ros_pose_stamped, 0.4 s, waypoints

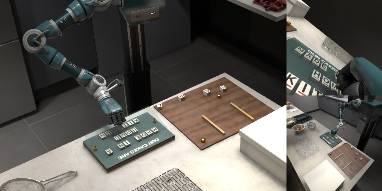R 420 -210 47, 42 10 -90, 87 23 43, 0, tips 17 35 107, 21 42 64, 6 38 68, -10 40 66, -21 39 60. Base. Camera 1938 -491 1268, -80 20 -57, 29 95 -7
pose: {position: {x: 0.4197, y: -0.2103, z: 0.0469}, orientation: {x: 0.594, y: 0.773, z: 0.175, w: 0.139}}
gripper: {position: 0.0000}
thumb: {thumb_x: 0.0175, thumb_y: 0.0353, thumb_z: 0.1070}
index: {index_x: 0.0210, index_y: 0.0416, index_z: 0.0635}
middle: {middle_x: 0.0058, middle_y: 0.0381, middle_z: 0.0681}
ring: {ring_x: -0.0097, ring_y: 0.0402, ring_z: 0.0659}
little: {little_x: -0.0214, little_y: 0.0392, little_z: 0.0597}
base: {forward: 0.0000, left: 0.0000, turn_left: 0.000}

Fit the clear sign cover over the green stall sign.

pose: {position: {x: 0.4181, y: -0.2111, z: 0.0490}, orientation: {x: 0.594, y: 0.772, z: 0.178, w: 0.143}}
gripper: {position: 0.0005}
thumb: {thumb_x: 0.0174, thumb_y: 0.0365, thumb_z: 0.1061}
index: {index_x: 0.0210, index_y: 0.0417, index_z: 0.0636}
middle: {middle_x: 0.0058, middle_y: 0.0381, middle_z: 0.0680}
ring: {ring_x: -0.0098, ring_y: 0.0403, ring_z: 0.0656}
little: {little_x: -0.0212, little_y: 0.0392, little_z: 0.0590}
